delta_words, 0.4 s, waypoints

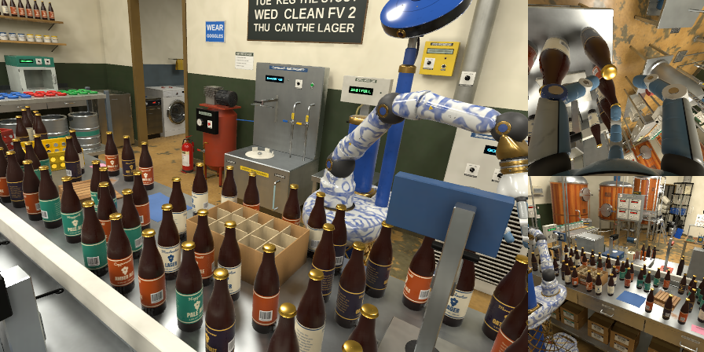R 612 355 654, 17 91 -39, 37 -42 -83, 56, tips 0 -36 147, 32 18 147, -31 18 146. Base. Camera 632, 2 34 94, 100 -5 0

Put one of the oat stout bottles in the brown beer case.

R right 8 down 33 away 2 tipaway 0 close 8t500502500i497499500m502499500 B500500500
